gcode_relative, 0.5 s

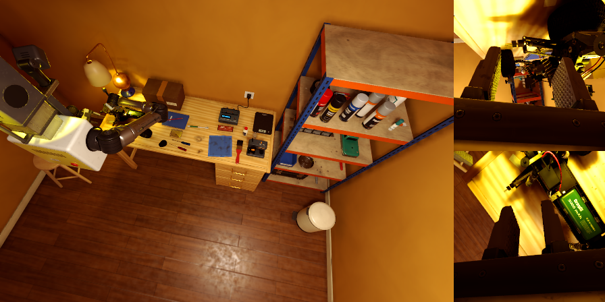R 445 67 1053, 27 52 -81, 89 -46 0, 29. L 411 281 873, 23 -65 -73, 96 5 26, 61. Base. Camera -357 -882 2287, 44 5 -90, 18 -98 3

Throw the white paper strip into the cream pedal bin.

T1 G91 G1 X-64.8 Y15.3 Z-0.6 A2.2 B-1.9 C-25.4 S0.1
T2 G91 G1 X6.6 Y1.5 Z-52.7 A-16.4 B9.7 C21.1 S61.0
